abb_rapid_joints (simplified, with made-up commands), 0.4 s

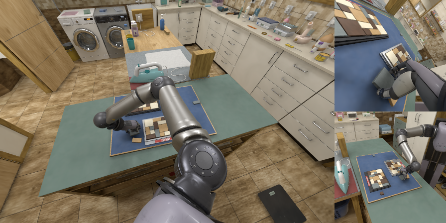R joints 93 44 63 97 88 102 -3, 429 -233 36, 0 0 -100, -58 -82 0, 30, tips 13 9 105, 13 68 105, 5 37 57, -8 34 51. Torso joints 826. Base. Head -57 52. Camera 93 -64 631, 34 -51 -79, -84 -55 0
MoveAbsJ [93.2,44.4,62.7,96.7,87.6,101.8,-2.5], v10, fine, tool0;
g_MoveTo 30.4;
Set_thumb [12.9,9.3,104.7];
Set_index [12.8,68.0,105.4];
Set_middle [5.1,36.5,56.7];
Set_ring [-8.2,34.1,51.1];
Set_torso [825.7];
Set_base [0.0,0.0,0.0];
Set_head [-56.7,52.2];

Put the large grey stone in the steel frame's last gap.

MoveAbsJ [102.7,66.9,55.2,118.6,83.6,103.3,0.7], v300, fine, tool0;
g_MoveTo 15.4;
Set_thumb [13.7,21.2,103.8];
Set_index [13.8,56.6,104.4];
Set_middle [5.1,36.6,53.4];
Set_ring [-8.2,34.2,48.3];
Set_base [0.1,0.0,0.0];
